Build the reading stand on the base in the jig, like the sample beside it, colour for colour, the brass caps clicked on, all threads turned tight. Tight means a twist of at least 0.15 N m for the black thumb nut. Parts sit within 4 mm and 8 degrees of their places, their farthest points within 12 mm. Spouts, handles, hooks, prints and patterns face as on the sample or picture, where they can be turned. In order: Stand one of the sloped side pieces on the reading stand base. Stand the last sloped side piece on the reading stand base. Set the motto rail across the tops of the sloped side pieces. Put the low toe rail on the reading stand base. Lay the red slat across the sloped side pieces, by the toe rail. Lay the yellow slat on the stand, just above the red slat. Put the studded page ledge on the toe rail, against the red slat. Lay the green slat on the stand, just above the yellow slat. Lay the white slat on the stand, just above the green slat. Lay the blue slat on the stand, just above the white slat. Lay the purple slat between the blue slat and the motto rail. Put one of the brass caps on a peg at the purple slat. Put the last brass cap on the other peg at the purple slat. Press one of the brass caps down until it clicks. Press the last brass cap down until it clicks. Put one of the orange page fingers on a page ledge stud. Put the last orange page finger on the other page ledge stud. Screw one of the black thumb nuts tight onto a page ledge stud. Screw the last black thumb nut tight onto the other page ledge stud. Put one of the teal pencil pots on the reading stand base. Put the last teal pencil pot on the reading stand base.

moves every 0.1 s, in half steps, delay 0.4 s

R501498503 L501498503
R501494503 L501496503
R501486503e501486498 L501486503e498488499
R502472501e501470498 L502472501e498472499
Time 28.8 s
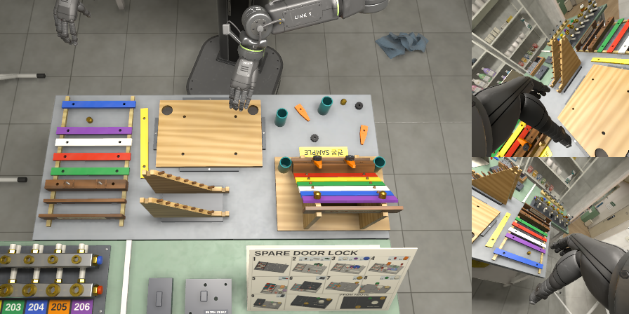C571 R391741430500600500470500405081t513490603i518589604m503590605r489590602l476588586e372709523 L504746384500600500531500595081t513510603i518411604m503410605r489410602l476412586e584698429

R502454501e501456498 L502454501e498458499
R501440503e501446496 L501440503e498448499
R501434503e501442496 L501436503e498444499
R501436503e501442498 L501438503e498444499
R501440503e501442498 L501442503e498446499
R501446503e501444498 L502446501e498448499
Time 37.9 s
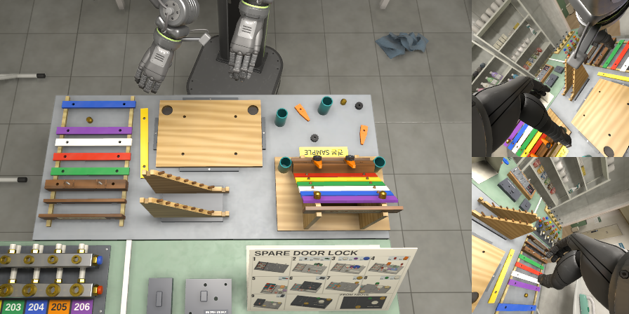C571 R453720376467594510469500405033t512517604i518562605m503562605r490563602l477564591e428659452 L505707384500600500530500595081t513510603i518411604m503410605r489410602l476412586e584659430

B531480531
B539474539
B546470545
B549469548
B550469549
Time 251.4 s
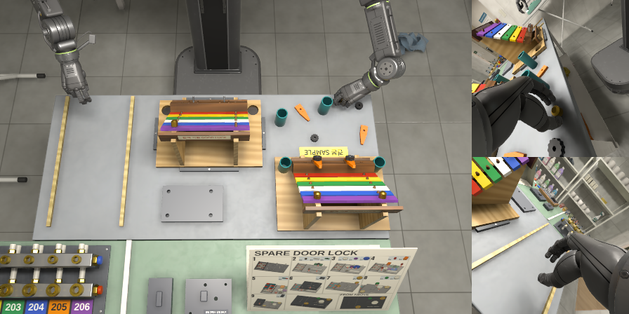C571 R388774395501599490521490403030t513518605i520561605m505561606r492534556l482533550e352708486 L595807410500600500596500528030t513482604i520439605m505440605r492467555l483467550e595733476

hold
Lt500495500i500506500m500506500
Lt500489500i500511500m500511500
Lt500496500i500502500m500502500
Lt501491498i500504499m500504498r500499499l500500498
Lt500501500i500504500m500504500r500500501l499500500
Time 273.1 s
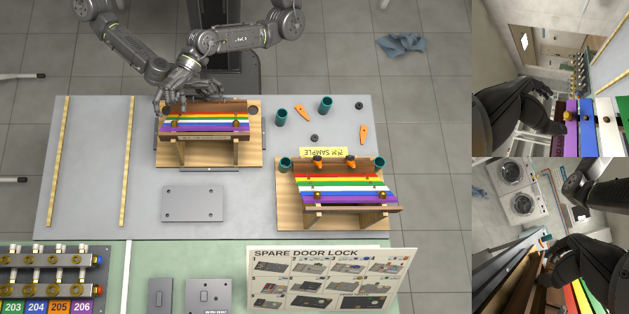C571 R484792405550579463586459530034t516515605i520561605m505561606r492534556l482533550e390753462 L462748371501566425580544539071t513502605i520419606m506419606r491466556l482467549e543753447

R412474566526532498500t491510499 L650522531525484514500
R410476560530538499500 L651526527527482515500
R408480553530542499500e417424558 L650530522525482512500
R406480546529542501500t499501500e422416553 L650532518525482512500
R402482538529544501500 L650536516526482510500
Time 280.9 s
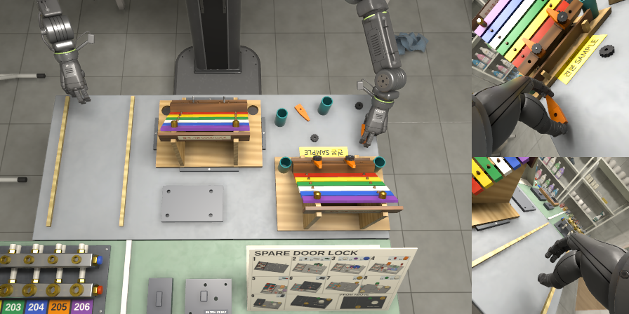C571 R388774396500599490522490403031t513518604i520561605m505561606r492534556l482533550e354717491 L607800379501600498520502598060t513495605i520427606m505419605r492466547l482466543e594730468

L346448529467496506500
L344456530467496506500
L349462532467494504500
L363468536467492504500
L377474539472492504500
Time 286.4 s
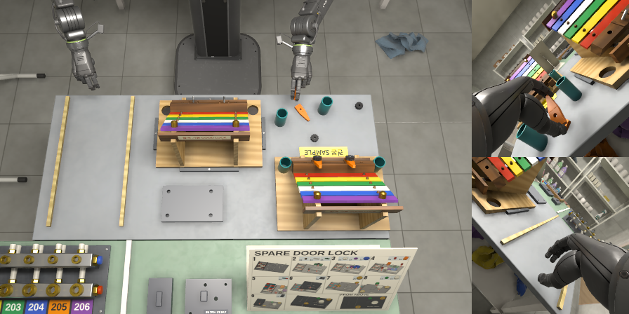C571 R388789415500599490521490403031t513518604i520561605m505561606r492534556l482533550e354731510 L551794411501591458510542590060t512495605i520427606m505419605r492464547l482465543e586760518

hold
L489498501
L475494500497500501500
L448486500491498501500
L420480500485496501500
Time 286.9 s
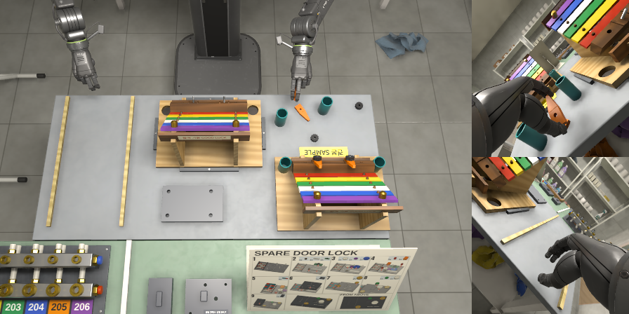C571 R388789415500599490521490403031t513518604i520561605m505561606r492534556l482533550e354732510 L551794411501591457510542590060t513495605i520427606m505419605r492464547l482465543e586761518

L393474500476494503500
L374470500470494503500
L362466498465494504500
L356464496465492506500e335566517
L357466495465492506500e341550513
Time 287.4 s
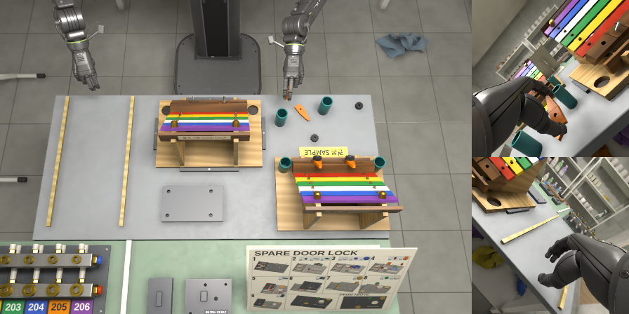C571 R388789415500599490521490403031t513518604i520561605m505561606r492534556l482533550e354732510 L542792411501588453508546588060t513495605i520427606m505419605r492464547l482465543e581766518

L358468493464494508500e361534502
L366474491467494506500e387522492
L376478488469496505500e412514479
L400486483476498503500e444508465
L426494481484500503500e472506457
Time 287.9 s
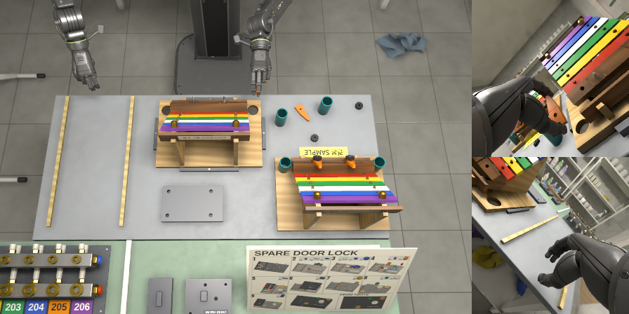C571 R387789415500599490521490403031t513518604i520561605m505561606r492534556l482533550e354732510 L513785409502575433502567575060t513495605i520427606m505419605r492464547l482465543e547781521

L455502482e494502458
L480506485e508500467
L494506492e511500478
hold
hold
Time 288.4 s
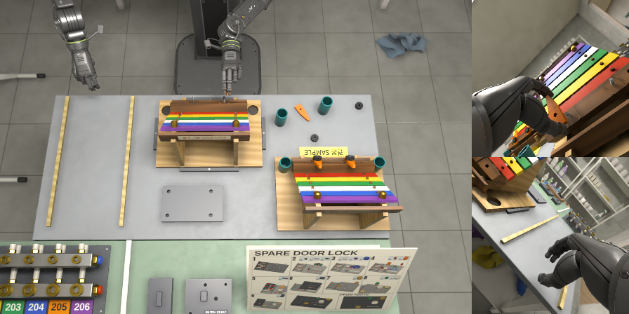C571 R387789415500599490521490403031t513518604i520561605m505561606r492534556l482533550e354732510 L494782405501564423498577564060t513495605i520427606m505419605r492464547l482465543e536783515

hold
hold
L501500503498502499500t499490500e508498494
L501502503499502497500e516498490
L501504503499504496500e523498486
L501504503497504495500e526498483
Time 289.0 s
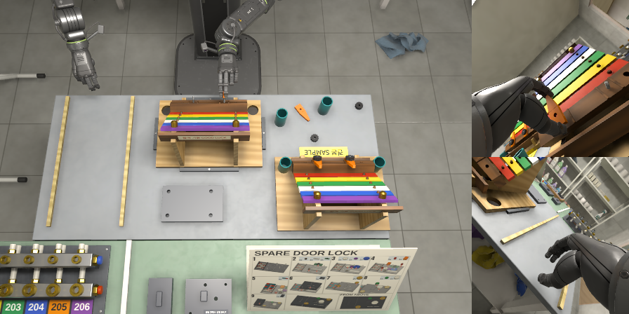C571 R387789415500599490521490403031t513518604i520561605m505561606r492534556l482533550e354732510 L493783404501564423498577563060t513495605i520427606m505419605r492464547l482465543e537783512

L501506498e526496479
L502508494499502497500e522496478
L501510490e519496474
L502512488e515496473
L502514486e510496476
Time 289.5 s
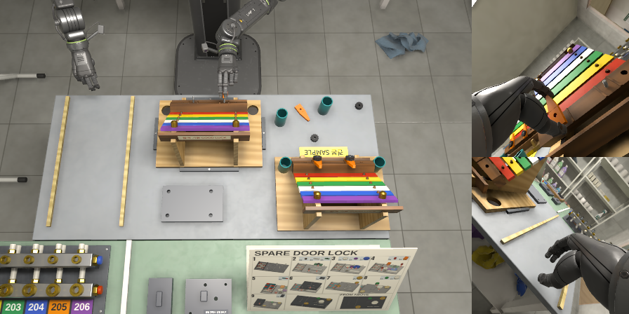C571 R387789415500599490521490403031t513518604i520561605m505561606r492534556l482533550e354732510 L492784404501563422501578563060t513495605i520427606m505419605r492464547l482465543e540783511

L502512486
L502510488
L502508492
L502504494
hold
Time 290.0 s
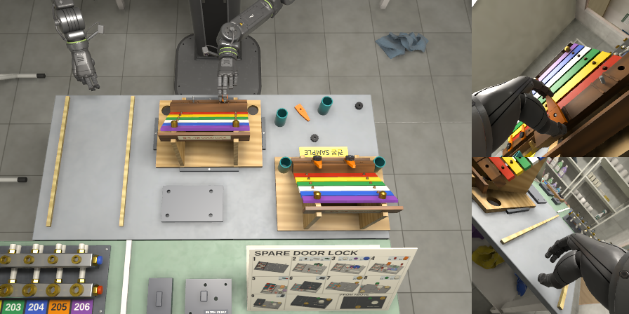C571 R387789415500599490521490403031t513518604i520561605m505561606r492534556l482533550e354732510 L492786401501562422502578562060t513495605i520427606m505419605r492464547l482465543e544782506

hold
hold
hold
L502500501t500495500m500505500
Lt500499500i500500501m500501500
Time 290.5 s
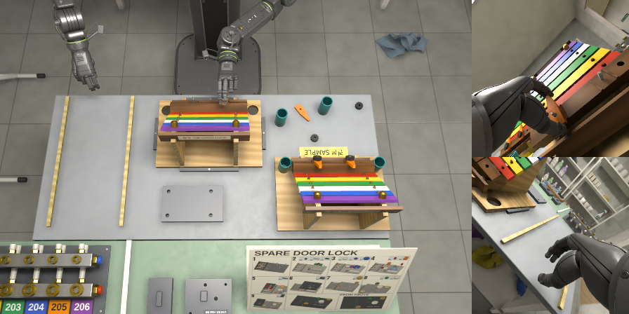C571 R387789415500599490521490403031t513518604i520561605m505561606r492534556l482533550e354732510 L492788399501563422503578563060t512495605i520427606m505419605r492464547l482465543e544782505

Lt500501500i500499500m500499500
L501498504t500502500i500498500m500498500
L502496507t500502500i500497499m500498500
L503492511t500503500i500496500m500497500
L502484520t500507500i500491500m500495500r500501503l500502502
L506478527t500507500i500492500m500498500l500501502
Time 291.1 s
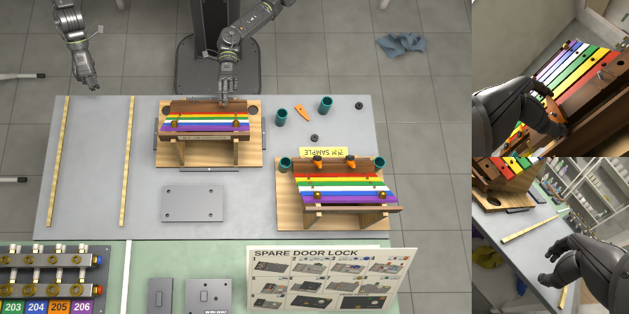C571 R387789415500599490521490403031t513518604i520561605m505561606r492534556l482533550e354732510 L492788399501563422502578563062t513497605i520427606m505417605r492464547l482465543e544782504

L528472530506504495500t500505499i500495499m500501500r500502506l501501505
L552472527511508491500i500498499l500500503
L574476519520514483500t500502500r500500503e602472490
L583480509528520479500r500500502l500500501
L587484504533526475500r500500502l501501503
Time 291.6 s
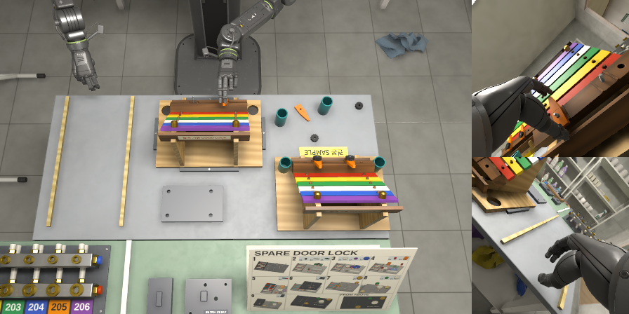C571 R387789415500599490521490403031t513518604i520561605m505561606r492534556l482533550e354732510 L493785402501563422503578563078t512505605i520416606m505413605r492465550l482466545e545782507

L586488500535530475500
L587490498537532476500l500500501
L589492497537532476500
L589494497538534479500
L590494495538534480500l500500501
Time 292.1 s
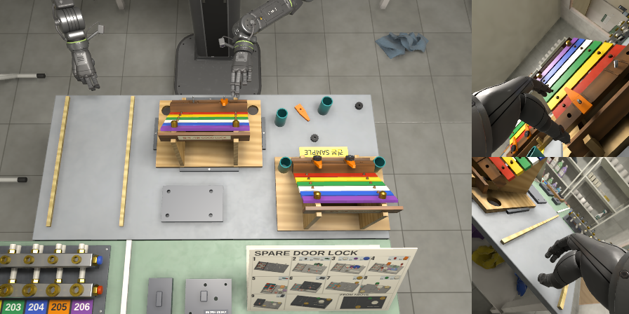C571 R388789415500599490522490403031t513518604i520561605m505561606r492534556l482533550e354732510 L505782405501572431516568571080t512507604i520415605m505415605r492466554l482467548e563777504

L590496495539534483500
L592498494538534485500
L592500494538534487500
L592500494537536489500
L591504491538536491500
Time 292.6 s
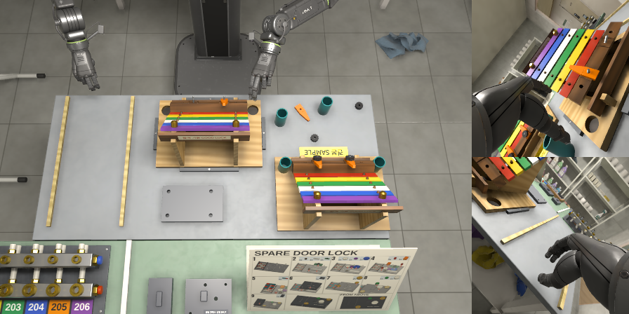C571 R388789415500599490521490403031t513518604i520561605m505561606r492534556l482533550e354732510 L523782404501588453545542579080t512507604i520415605m505415605r492466555l482467550e592751493

L591506491538536493500
L587512490537538495500
L580520492534538498500
L569540495529534501500
R499498502 L556560495523528501500
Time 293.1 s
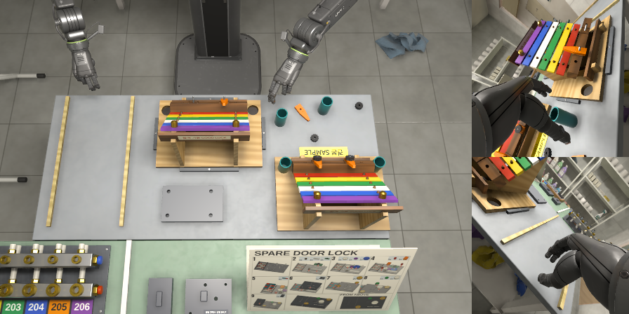C571 R388789415500599490521490403031t513518604i520561605m505561606r492534556l482533550e354732510 L541783403501597477567516573080t512507604i520415605m505415605r492466555l482467550e601731488

L536572499515518500500
L519572500
L508558502
L501540503
L499522502
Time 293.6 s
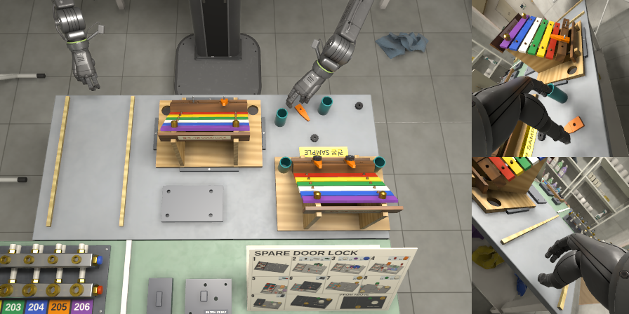C571 R388789415500599490521490403031t513518604i520561605m505561606r492534556l482533550e354732510 L556791402500600497581502558080t512507604i520415605m505415605r492466555l482467550e598732483

L499510502500500500500
hold
hold
hold
L499504502t500494500i500506500m500505500
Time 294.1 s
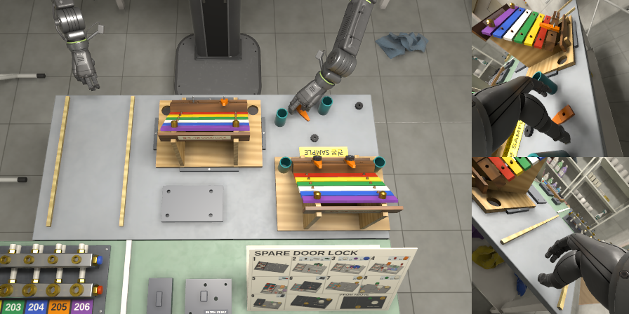C571 R388789415500599490521490403031t513518604i520561605m505561606r492534556l482533550e354732510 L557800402500600499583500556080t512507604i520415605m505415605r492466555l482467550e596736482

L499512502t500488500i500512500m500511500
L499522502t500488500i500512500m500512500
L499530502t500489500i500512500m500512500
L499534502501500498500t500488500i500512500m500512500
L499534502t500498500i500501500m500503500
L499528502t500494500i500502500m500502500r500500499l501500499
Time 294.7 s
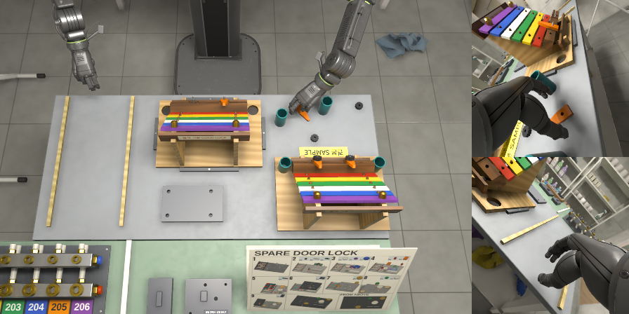C571 R388789415500599490521490403031t513518604i520561605m505561606r492534556l482533550e354732510 L557802402500600500583500556059t513496605i520426605m505424605r492466555l482467550e596737482

L499520502500500500500t500499500i500503500m500503500r500500501
L499512502t500496500i500505500m500505500r500500501
Lt500499500i500501500m500501500
Lt500493499i500502499m500503499r500500499
Lt501489498i500505499m500505499r500500497l500500498
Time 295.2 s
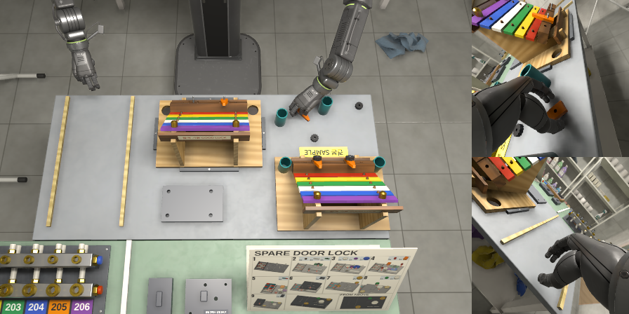C571 R388789415500599490521490403031t513518604i520561605m505561606r492534556l482533550e354732510 L557808402501600500583499556042t513487605i520434605m505433606r492466555l482467550e594739481

Lt501487497i500506499m500506498
Lt501490498i500506500m500505499r500500497l500500498
Lt499504502i500500501m500500501r500500502l500500502
Li500498500m500498501
Lt500499500i499500500m501500500r500500502l500500501
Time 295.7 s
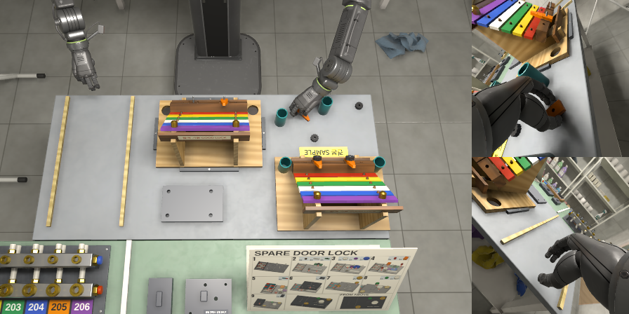C571 R388789415500599490522490403031t513518604i520561605m505561606r492534556l482533550e354732510 L557809402500600500583500556026t513478604i520440605m505440605r492466554l483467548e594740481

Lt501490498i499505499m500505499r500500498l500500498
Lt501488497i500506499m500506499
Li500506499
Lm500505499r500500498l500500498
Lr499500498
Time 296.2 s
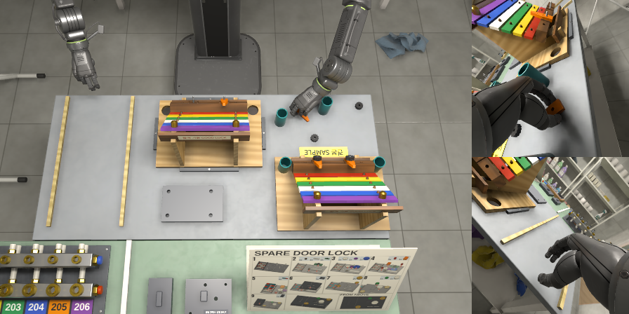C571 R388789415500599490521490403031t513518604i520561605m505561606r492534556l482533550e354732510 L557809402500600500583500556021t513475604i519442605m505442604r492466554l482467549e594740481

Li499506499r499500498l501500498
Lt500490497r500500498l501499498
hold
Lr500499498l500500498
hold
hold
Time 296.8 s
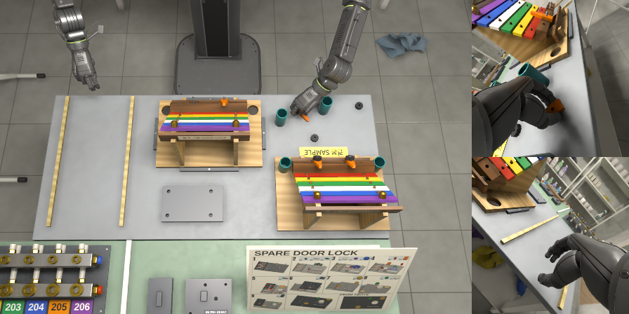C571 R388789415500599490521490403031t513518604i520561605m505561606r492534556l482533550e354732510 L557809402500600500583500556019t513475604i520443605m505443605r492466551l482467546e594740481

hold
L501498503m500505498r500499499l500499500
L501496503
L501494503
L499488502
L499480502
L501460503498502499500
L502438507496502501500
L488418519489508501500
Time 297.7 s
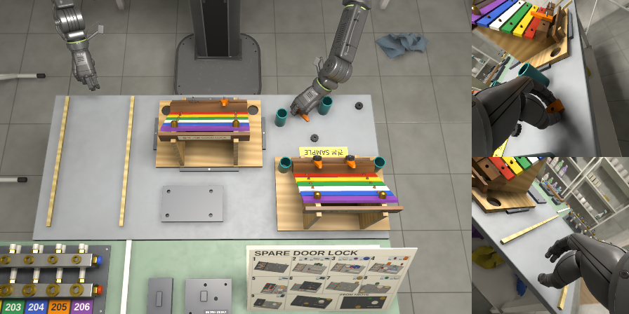C571 R388789415500599490521490403031t513518604i520561605m505561606r492534556l482533550e354732510 L557809402500600500583500556019t513475604i519444605m506443605r492465548l482466543e594740481

L463408530481512500500
L428416536471520497500t502490498r500499499l500499499e530458531
L396430538465524497500
L371446535461526496500
L358458533459526496500
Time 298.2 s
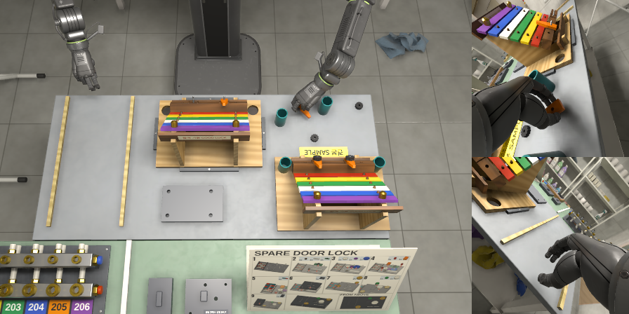C571 R388789415500599490522490403031t513518604i520561605m505561606r492534556l482533550e354732510 L556799403500600497584501554019t513475604i519444605m506443605r492465548l482466543e598734485

L351468528458528493500
L347476525456528492500
L345480520457526491500
L346484516457526491500
L345486514457524489500
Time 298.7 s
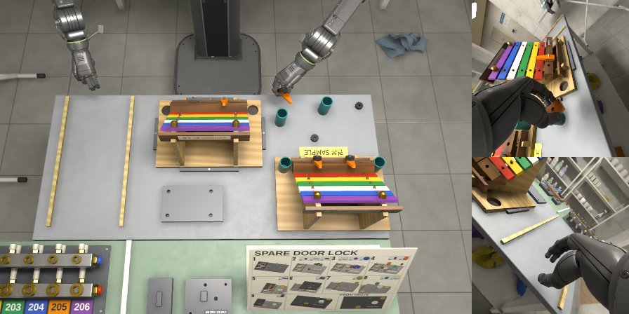C571 R387789415500599490521490403031t513518604i520561605m505561606r492534556l482533550e354732510 L535787409502596473592509539019t514475604i519444605m506443605r492464547l482465542e599733486

L346490510456524486500
L345494507457522484500
L348498504457522482500
L354502498461518484500
L364506493465516485500t500490497
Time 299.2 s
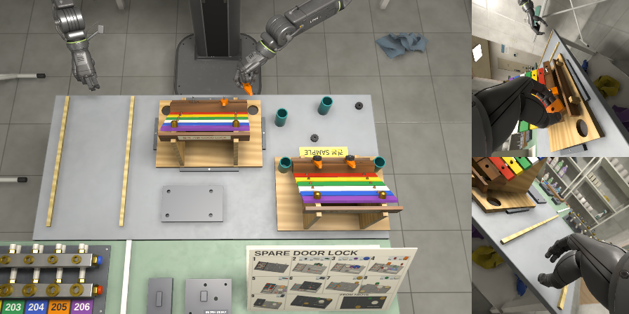C571 R387789415500599490521490403031t513518604i520561605m505561606r492534556l482533550e354732510 L508783411501586449597511521019t514475604i519443605m506444605r492464547l482465542e591744479

L390512484474512490500
L417518478482508492500
L450518478
L476516482
L493510489
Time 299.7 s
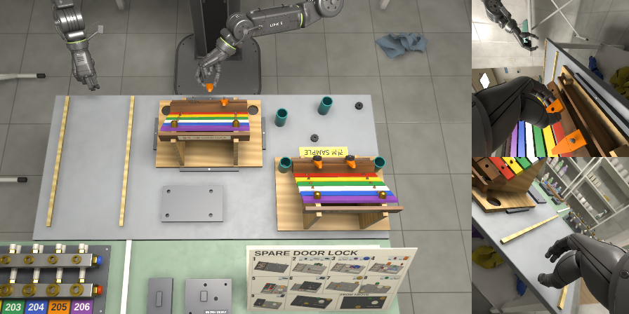C571 R387789415500599490521490403031t513518604i520561605m505561606r492534556l482533550e354732510 L476783410502568427600502504019t513475604i519444605m506443605r492464547l482465542e565760468

hold
L501502498
hold
hold
hold
